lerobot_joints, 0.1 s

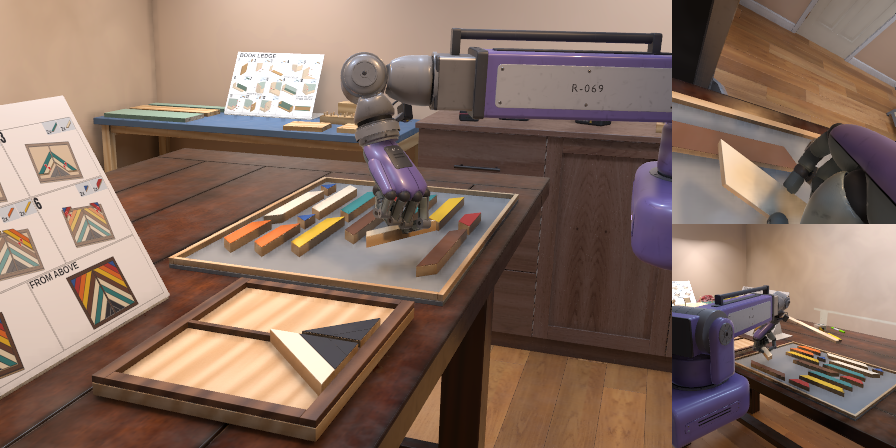R joints -18 91 35 18 -106 -129, 480 183 57, 21 -11 -97, -84 49 -23, 3, tips 18 29 106, 18 63 104, 7 31 74, -8 28 67, -17 30 58. Torso joints 680. Base. Camera 177 1310 392, 32 -91 -27, -94 -33 1
{"j1.pos": -18.4, "j2.pos": 91.0, "j3.pos": 35.0, "j4.pos": 18.5, "j5.pos": -105.9, "j6.pos": -129.0, "grip.pos": 3, "thumb_x.pos": 17.9, "thumb_y.pos": 29.4, "thumb_z.pos": 105.6, "index_x.pos": 18.2, "index_y.pos": 62.6, "index_z.pos": 104.3, "middle_x.pos": 6.9, "middle_y.pos": 31.4, "middle_z.pos": 74.0, "ring_x.pos": -7.9, "ring_y.pos": 28.2, "ring_z.pos": 67.4, "little_x.pos": -16.6, "little_y.pos": 30.2, "little_z.pos": 58.4, "t1.pos": 679.6, "forward.pos": 0.0, "left.pos": 0.0, "turn_left.pos": 0.0}

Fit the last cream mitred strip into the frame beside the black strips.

{"j1.pos": -19.6, "j2.pos": 91.1, "j3.pos": 25.1, "j4.pos": 23.0, "j5.pos": -97.4, "j6.pos": -108.4, "grip.pos": 0, "thumb_x.pos": 17.9, "thumb_y.pos": 37.6, "thumb_z.pos": 100.3, "index_x.pos": 19.6, "index_y.pos": 54.1, "index_z.pos": 100.5, "middle_x.pos": 6.9, "middle_y.pos": 31.8, "middle_z.pos": 72.4, "ring_x.pos": -8.0, "ring_y.pos": 27.8, "ring_z.pos": 65.2, "little_x.pos": -16.2, "little_y.pos": 31.0, "little_z.pos": 57.6, "t1.pos": 679.6, "forward.pos": 0.0, "left.pos": 0.0, "turn_left.pos": 0.0}
